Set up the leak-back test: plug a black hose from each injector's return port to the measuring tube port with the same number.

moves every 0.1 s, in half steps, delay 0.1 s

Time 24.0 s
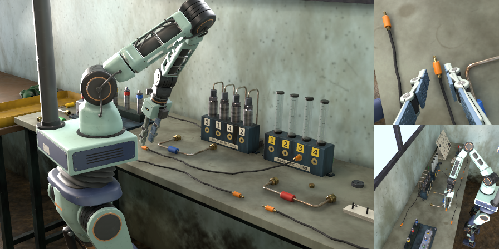C517 R463660715472592528571500570032e509534641

R497522504
R501508502
R500504500
hold
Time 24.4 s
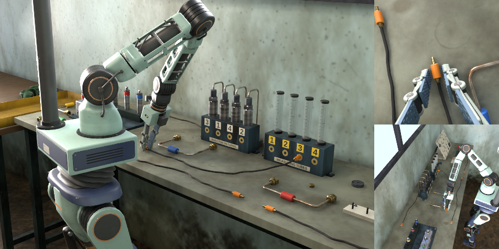C517 R463665716473592529571499571025e508534645

R500500500500500500476
R500500500
hold
hold
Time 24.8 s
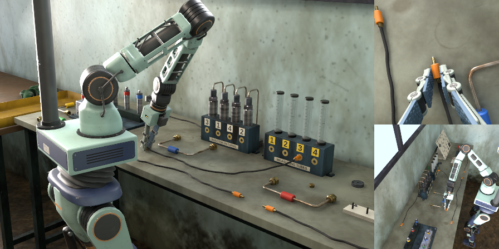C517 R462665716472592529571499571014e508534645

hold
hold
hold
hold
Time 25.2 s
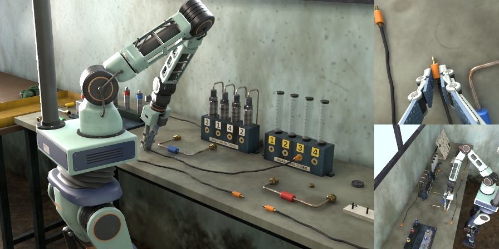C517 R462665716473592529571499571013e508534645

R500486500
R502472499500502500500
R508458498500510500500
R513452500500520500500e485464467
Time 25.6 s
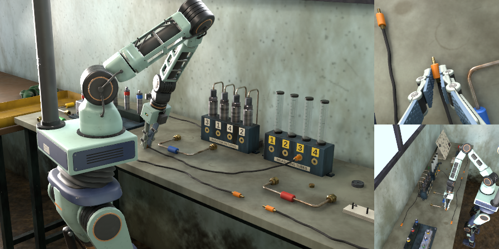C517 R463661716473592529572499570013e507531641

R518454500498528501500e474454471
R524460499501534502500e461446482
R530470498501536502500e456448489
R537476497500538500500e453450496
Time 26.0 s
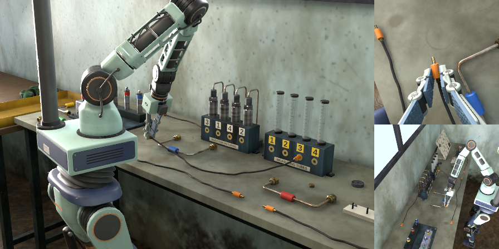C517 R467651716480592534586500552013e499519636

R538482500500536500500e454458502
R541484501500538500500e450460508
R541490501499538498500
R543494500499536498500
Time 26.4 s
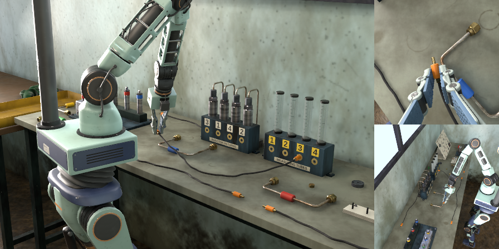C517 R476647715490592539597500525013e489511638

R542498503500536500500
R545500504500538500500
R541502505499536498500
R540506508499536498500
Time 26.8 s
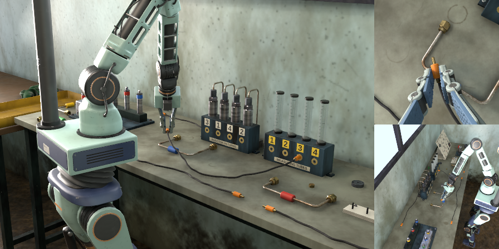C517 R485647716501592540600500498013e478506646

R541508510500538500500
R540510513500536500500
R540512515500536500500
R538514516499538498500
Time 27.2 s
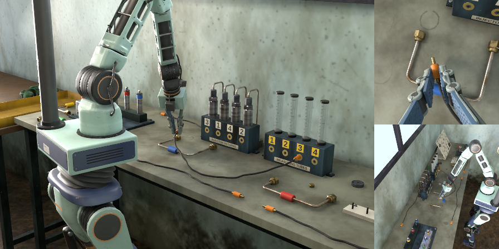C517 R494650718511592538596500471013e470507656

R538514521499538498500
R535514524499538498500
R534512525500538500500
R533510528500534500500
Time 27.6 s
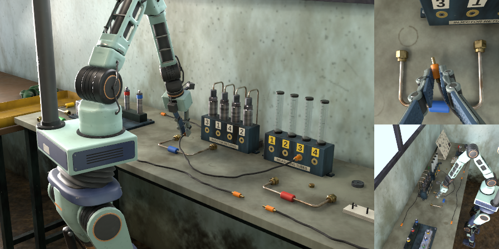C517 R502653723522592533584500445013e463511668

R536508533500526500500
R536506538502518499500
R530504532502510499500
R524500524
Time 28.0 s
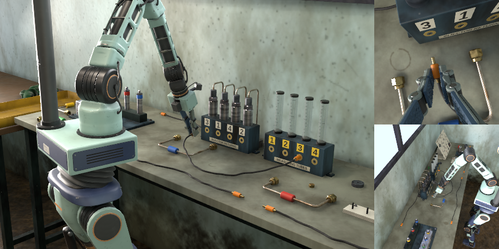C517 R510654730527592529573500431013e464515673

R514500513
hold
R500500500
hold
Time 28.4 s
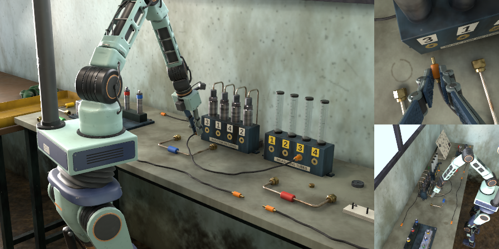C517 R512655733527592529572500431013e465516674

R503500501
R510498506498500501500
R517496511496500502500
R517498511
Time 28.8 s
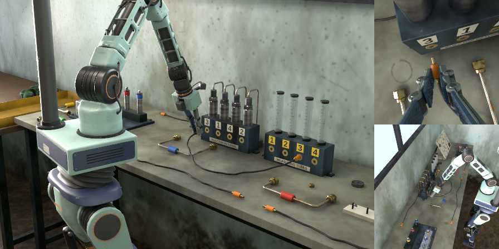C517 R514654734527592528572500431013e468517673

R515500510
R510498511
R510498511
R516498517502500499500
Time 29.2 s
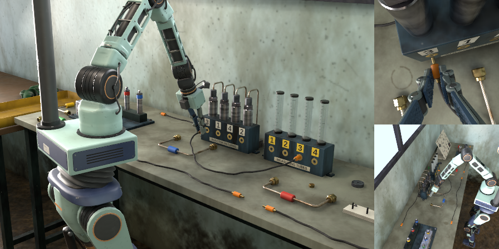C517 R517654736527592527572499431013e470518673

R518498522504500498500
R523496526507500496500
R528492533510500493500
R528492533510500493500
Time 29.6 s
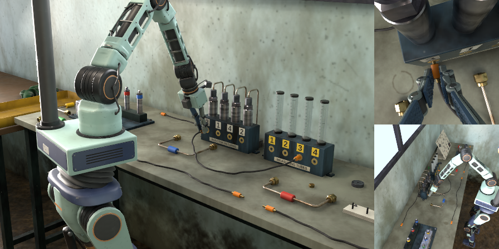C517 R518654738527592528572500431013e472520674

R532490535510500493500
R533490537
R533490537511500492500
R532490535
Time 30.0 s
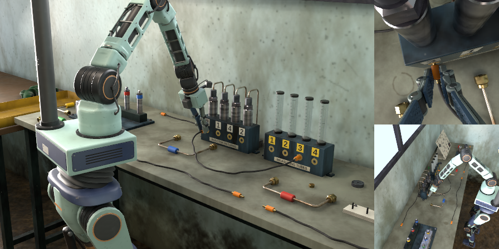C517 R519654739527592528572500431014e472520674

R524490528
R514494518505500497500
R505496504502500499500
R498498496500500500500
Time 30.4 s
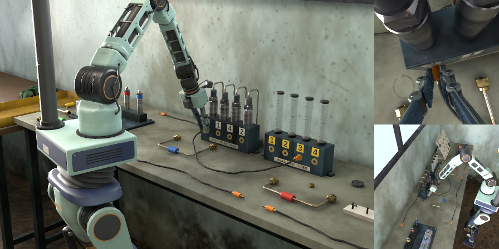C517 R520654739527592528572500431013e472520674

R494500492498500501500
R493500490
hold
hold
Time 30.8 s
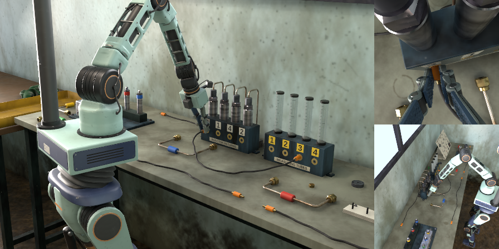C517 R520654739527592528572500431013e472520674

R493500490498500501519
hold
hold
hold
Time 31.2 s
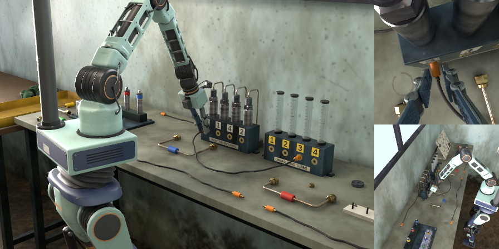C517 R519654738527592528572500431033e471519673

hold
hold
R497492499
R495482494
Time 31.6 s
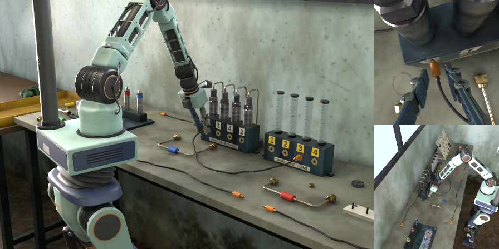C517 R518654738527592528572500431033e471519673

R490468485
R488458472500498500500
R491454453500494500500
R502460427500488500500
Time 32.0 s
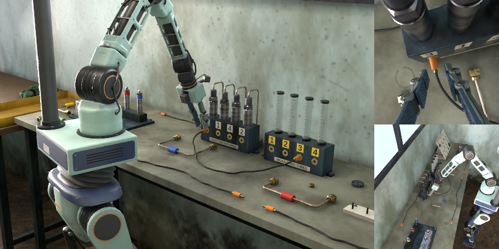C517 R516645732527592528573500432033e469512665

R514470409498480501500
R522482405498474501500
R527490405501470502500e553484395
R530496407501470502500e555494394
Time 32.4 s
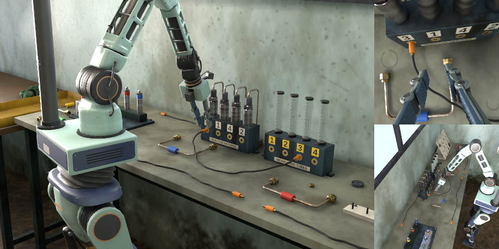C517 R520640712521592533584500446033e477505644

R533498408498470501500e553502393
R536500405498470501500e546508390
R538500404500470500500e541516384
R537500402500470500500e538524379
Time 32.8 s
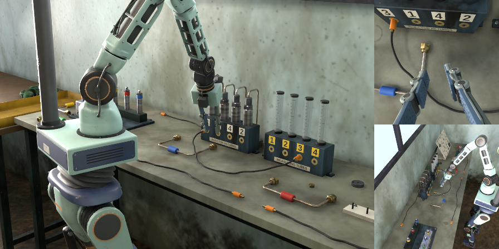C517 R527640692513592536594500466033e487507621

R541500397500468500500e532532375
R542502399501468502500
R540502400501468502500
R542502399500468500500
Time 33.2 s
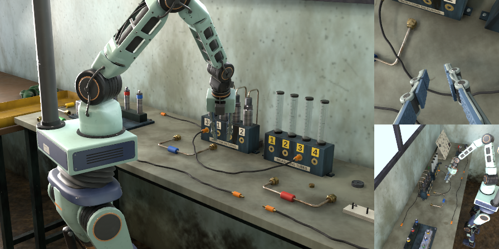C517 R535640670503592539600501490033e492514594

R540502400500470500500
R540502400500468500500
R540502400500468500500
R541502402498470501500
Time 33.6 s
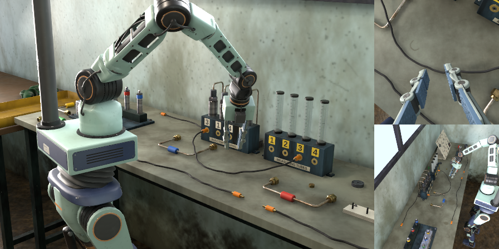C517 R544640648494592539599500514033e492525576

R540504400497468499500
R539504403499468498500
R539504403500470500500
R539504403500470500500
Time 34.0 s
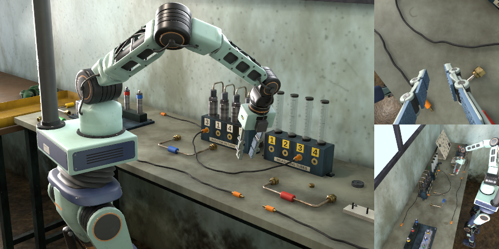C517 R553641627485592537593500537033e494535567

R539508403500468500500
R539510403498468501500e521554484
R541514402497468499500
R538518404499468498500
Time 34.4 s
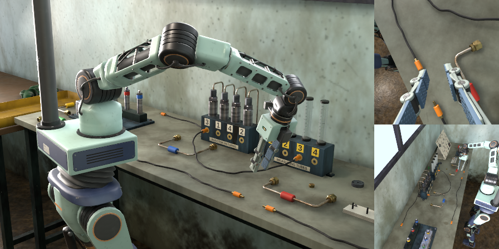C517 R561643605476592532581500558033e498547563

R535524407500470500500
R532534415498476501500
R527540431497482499500
R515536456
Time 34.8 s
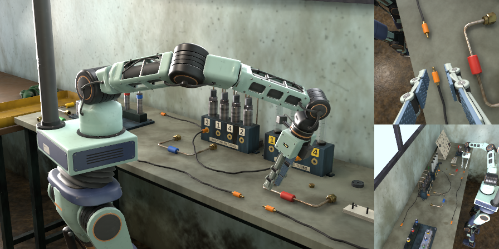C517 R568650586470591528569501572033e505559564

R507528478
R503516494
hold
hold
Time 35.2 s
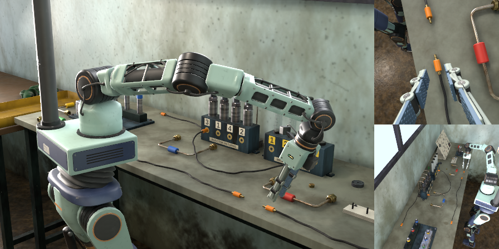C517 R569654583471592527568501573033e506562564

hold
R496510505500500500492
R493526508
R491542509
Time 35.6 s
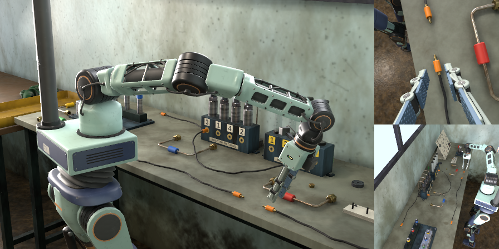C517 R568656584471592527568501573026e506562564

R491552509501500497500e498524488
R493542508
R496524505
R498510501
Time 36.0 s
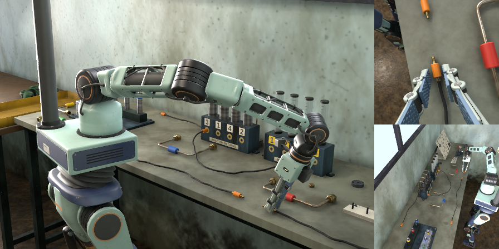C517 R566665586471592527568500573025e505566562

hold
hold
R500500500500500500476
hold
hold
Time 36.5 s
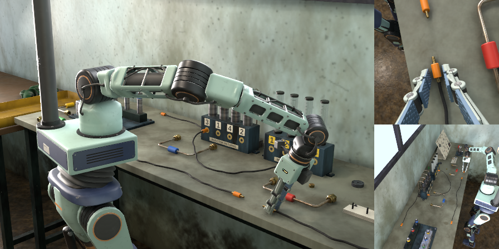C517 R566665586472592527568500573022e505566562

hold
hold
hold
hold
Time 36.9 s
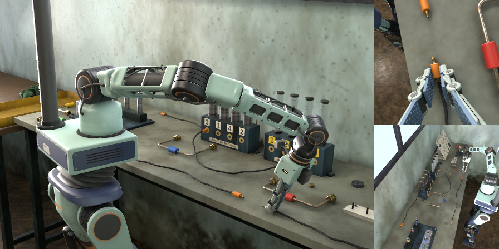C517 R566665586472592527568500573014e505566562

hold
R499488503
R497472506500502500500
R489454522500504500500
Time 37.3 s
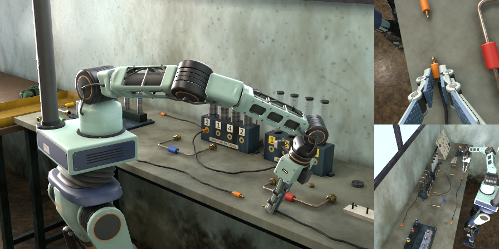C517 R566663586472592527569500573013e505564562

R481442542500510500500
R473440564501520502500
R468442580501530502500
R468446589501536502500e462432497
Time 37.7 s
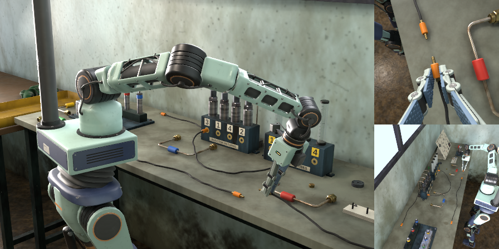C517 R562651597475592530576500564013e499550561

R470448590501538502500e465438502
R476448592503538501500
R478448593503538501500
R479448594501538502500
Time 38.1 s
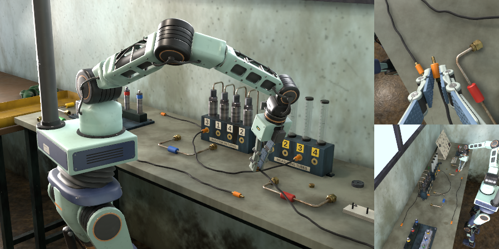C517 R556640617485592536592500540013e492535564

R482452595501536502500
R483456597502536499500
R482460600502536499500
R479470601501536502500
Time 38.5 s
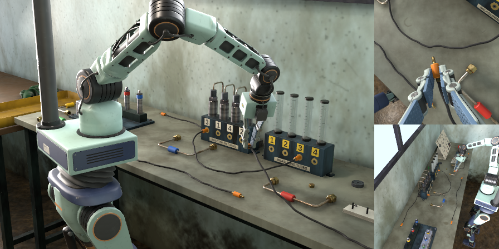C517 R552630638495592539599500513013e487521574

R476480605501536502500
R472498603502536499500
R467512601502536499500
R462526596500536500500
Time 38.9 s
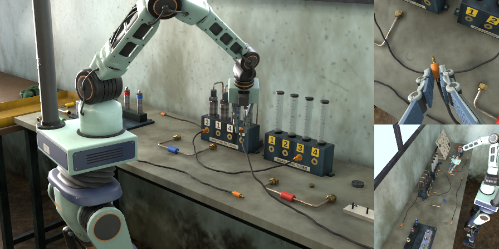C517 R546627660506592539599500486013e486511590

R461534590500536500500
R463542585500534500500
R466546577500532500500
R468546569500530500500
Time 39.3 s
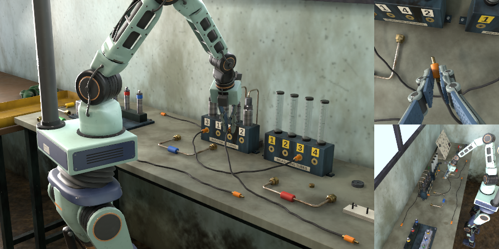C517 R538635679515592536592500461013e487507612

R472542562500528500500
R474540559500526500500
R478542561500524500500
R482544564500524500500
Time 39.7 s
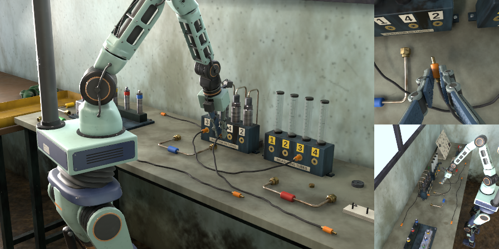C517 R533645693522592533582501443013e485507636

R489542565500522500500
R506534567499516498500
R521524566499510498500
R524514551
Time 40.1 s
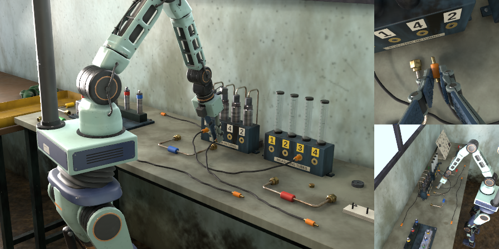C517 R532653707527592529573500431013e482514657

R519504528
R510500511
hold
hold
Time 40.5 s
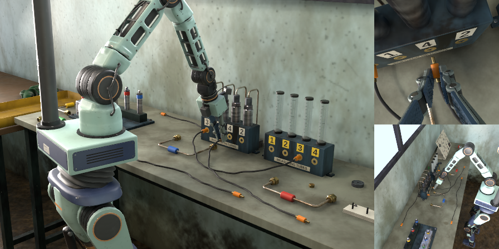C517 R536654713527592528572500431013e483516659

R500498500
R505496506
R512496514
R512498514499500503500
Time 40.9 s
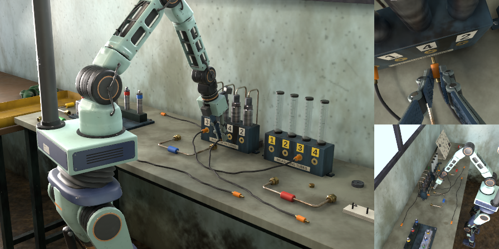C517 R537654714528592528572500431013e483516659

R509500513
R514500518502500499500
R520498521503500496500
R525494525506500495500
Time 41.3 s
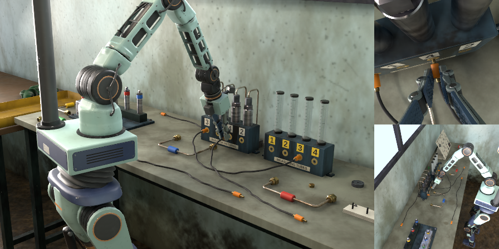C517 R540654717527592528572500431013e485518660

R526490529507500492500
R530488532509500491500
R532488535511500490500
R530488532
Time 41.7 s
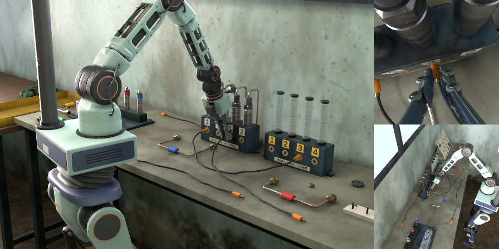C517 R541654718527592528572500431013e485519661

R531486533511500490500
hold
R528486533
R517490520506500495500
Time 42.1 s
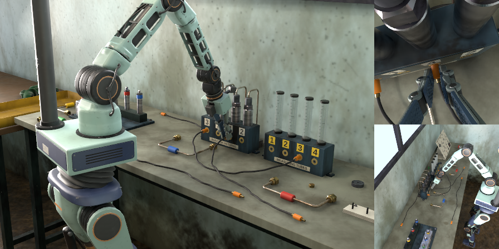C517 R541654718528592528572500431013e485519661

R505494506502500499500
R499496498502500499500
R495498494500500500500
R495498494
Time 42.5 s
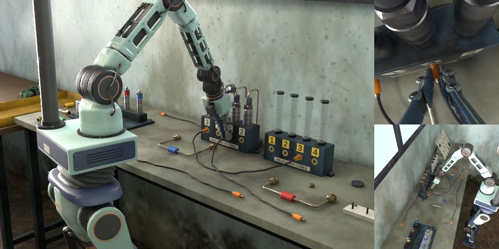C517 R541654718527592528572500431013e485518661

hold
hold
R495498494500500500519
hold
hold
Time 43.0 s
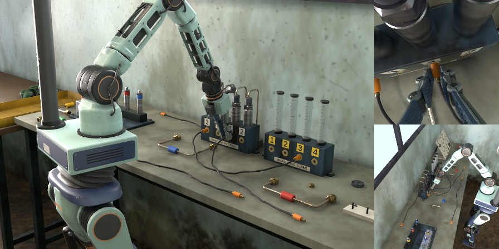C517 R540654717528592528572500431025e485518660

hold
hold
hold
R496494497
R495482494
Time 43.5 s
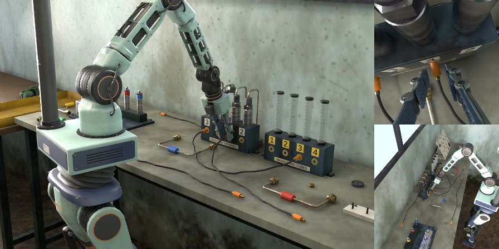C517 R540654717527592528572500431033e484518660

R489466483
R485452467
R489450445500508500500
R502458418500522500500
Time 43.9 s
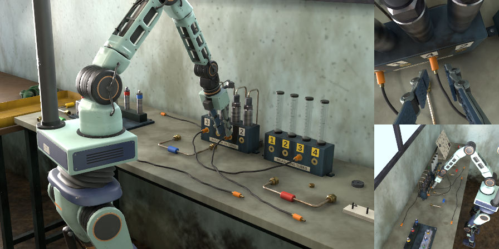C517 R537646712528592528571500430032e479510653

R512474403499532503500
R521486399499536503500
R529494397500538500500
R533498395499540498500
